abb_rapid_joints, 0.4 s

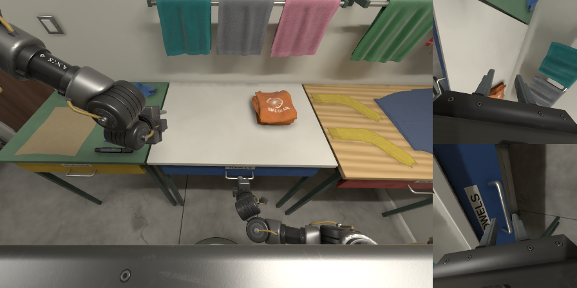R joints 14 19 -82 90 57 -52 -59, 450 -117 777, 75 -1 -66, -66 1 -75, 31. L joints 110 23 -129 135 -64 -59 105, 540 187 1119, 78 -10 -61, 62 0 79, 44. Torso joints 871. Base. Head 0 54. Camera 122 -1 1556, 58 0 -81, 0 -100 0
T_ROB_R: MoveAbsJ [14.5,18.8,-82.1,89.8,57.2,-51.7,-58.6], vmax, fine, tool0;
T_ROB_R: g_MoveTo 31.4;
T_ROB_L: MoveAbsJ [109.6,23.0,-128.6,134.7,-64.1,-58.7,105.4], vmax, fine, tool0;
T_ROB_L: g_MoveTo 44.4;
Set_torso [870.6];
Set_base [0.0,0.0,0.0];
Set_head [0.0,54.4];

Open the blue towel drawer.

T_ROB_R: MoveAbsJ [15.0,18.5,-79.8,85.8,50.4,-49.7,-53.0], vmax, fine, tool0;
T_ROB_R: g_MoveTo 28.4;
T_ROB_L: MoveAbsJ [109.6,23.1,-128.6,134.6,-64.0,-58.6,105.1], vmax, fine, tool0;
